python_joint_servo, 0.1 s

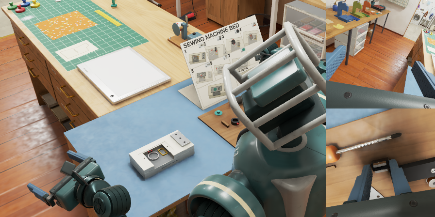R joints 57 75 -61 63 -96 84 4, 422 -613 36, 0 0 -100, -30 -96 0, 30. L joints -4 63 55 138 -117 74 31, 398 415 404, 99 5 -17, 6 -100 7, 110. Torso joints 407. Base. Camera -286 704 1082, 57 -56 -60, -74 -67 -8
right.servo_j([1.003, 1.314, -1.072, 1.107, -1.667, 1.458, 0.063])
right.gripper.move(0.030)
left.servo_j([-0.073, 1.103, 0.962, 2.411, -2.050, 1.284, 0.549])
left.gripper.move(0.110)
torso.move(0.407)
base.move(0.000, 0.000, 0.000)

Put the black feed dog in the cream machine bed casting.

right.servo_j([0.992, 1.309, -1.076, 1.098, -1.665, 1.442, 0.060])
left.servo_j([-0.073, 1.105, 0.961, 2.411, -2.051, 1.283, 0.550])
